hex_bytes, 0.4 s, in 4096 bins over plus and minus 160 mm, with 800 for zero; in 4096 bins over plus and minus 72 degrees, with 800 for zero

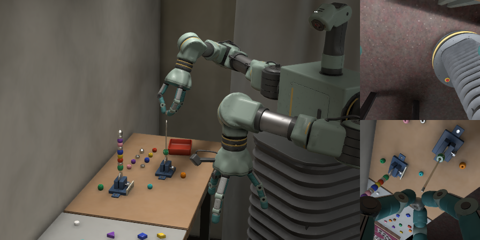R -24 613 1806, -30 90 -31, 94 22 -28, 11, tips 0 -15 147, 9 6 145, -14 8 147. L 139 642 1202, 0 100 0, -51 0 86, 142, tips 0 82 147, 71 -41 147, -71 -41 147. Base. Camera 844, 1 34 94, 100 -2 0

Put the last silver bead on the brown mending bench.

B4A97B8C17778DB7FDFF88007D382382E80F8197CE81881A800800800800800800000800800800800800800800800800800800800
